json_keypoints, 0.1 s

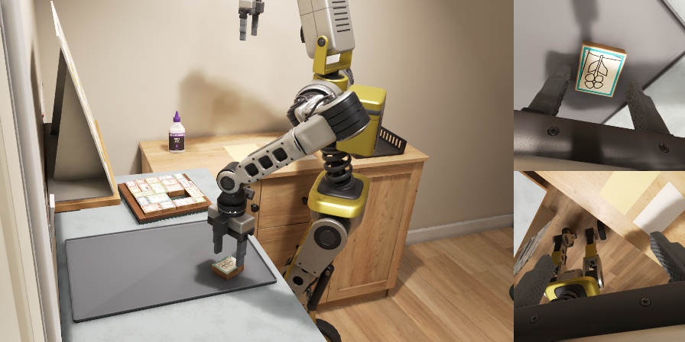R 386 -253 451, 0 0 -100, 0 -100 0, 110. L 153 488 56, 0 0 -100, -92 39 0, 64. Base. Camera -180 1444 756, 25 -87 -42, -95 -31 7
{"right": {"points": [386.5, -253.2, 571.1, 386.6, -188.2, 451.1, 386.4, -318.2, 451.1]}, "left": {"points": [153.1, 487.5, 176.2, 114.4, 504.3, 56.3, 191.4, 471.2, 56.1]}, "base": [0.0, 0.0, 0.000]}

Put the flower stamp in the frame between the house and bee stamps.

{"right": {"points": [386.5, -253.2, 571.1, 386.6, -188.1, 451.1, 386.5, -318.1, 451.1]}, "left": {"points": [153.7, 487.7, 173.3, 115.1, 504.4, 53.4, 192.1, 471.4, 53.2]}}
